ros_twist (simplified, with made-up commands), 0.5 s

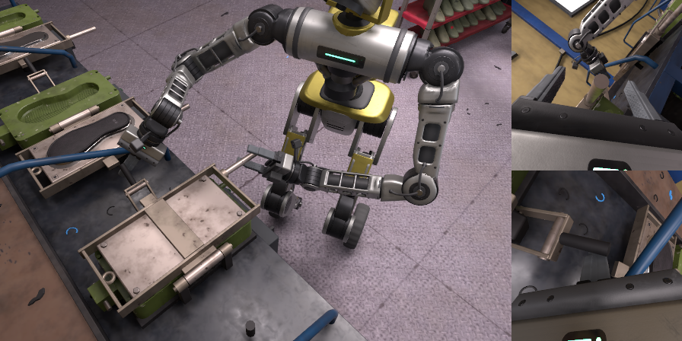R 490 -437 116, 56 -43 -71, 19 -77 61, 0. L 292 -170 111, 32 -87 38, -18 -45 -87, 94. Camera 898 159 876, -57 -28 -77, -44 90 0

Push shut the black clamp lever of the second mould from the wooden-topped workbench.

right_twist: {linear: {x: 0.050, y: 0.128, z: 0.077}, angular: {x: 0.00, y: 0.00, z: 0.00}}
right_gripper: {position: 0.000}
left_twist: {linear: {x: -0.077, y: 0.119, z: -0.023}, angular: {x: 0.01, y: 0.01, z: 0.00}}
left_gripper: {position: 0.110}
